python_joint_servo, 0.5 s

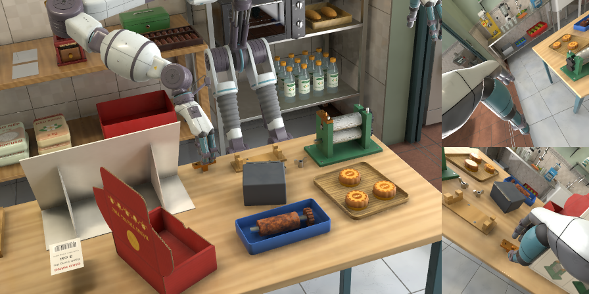R joints 94 80 -97 123 39 -46 59, 592 -372 59, 0 -1 -100, 100 10 0, 36, tips 22 30 153, 30 86 155, 6 87 154. L joints 20 73 17 132 65 -82 36, 545 422 300, 0 0 -100, -100 0 0, 119, tips 21 14 152, 30 -130 154, 6 -130 154. Torso joints 481. Base. Camera 2026 -712 959, -83 23 -51, 31 95 -9
right.servo_j([1.634, 1.394, -1.701, 2.141, 0.678, -0.799, 1.031])
right.gripper.move(0.036)
right.move_thumb(0.022, 0.030, 0.153)
right.move_index(0.030, 0.086, 0.155)
right.move_middle(0.006, 0.087, 0.154)
left.servo_j([0.358, 1.275, 0.303, 2.310, 1.128, -1.440, 0.626])
left.gripper.move(0.119)
left.move_thumb(0.021, 0.014, 0.152)
left.move_index(0.030, -0.130, 0.154)
left.move_middle(0.006, -0.130, 0.154)
torso.move(0.481)
base.move(0.000, 0.000, 0.000)

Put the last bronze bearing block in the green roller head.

right.servo_j([1.590, 1.374, -1.706, 2.120, 0.611, -0.785, 1.092])
right.gripper.move(0.026)
right.move_thumb(0.022, 0.036, 0.153)
right.move_index(0.030, 0.080, 0.154)
right.move_middle(0.006, 0.081, 0.154)
